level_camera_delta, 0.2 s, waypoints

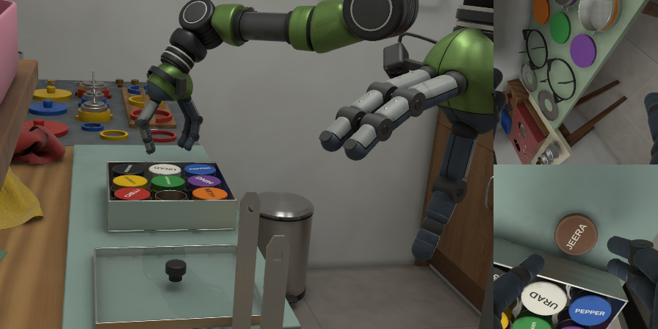R -125 368 1275, 1 100 0, 79 -1 61, 58, tips 0 -38 145, 12 37 146, -12 37 146. L 121 170 492, -54 72 -43, 57 69 44, 126, tips 0 75 145, 12 -74 147, -12 -74 147. Base. Camera 457, 2 30 95, 100 -7 0

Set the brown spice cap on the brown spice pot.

R500528500500500500506t500497500i500503500m500503500 L500500500 B500500500
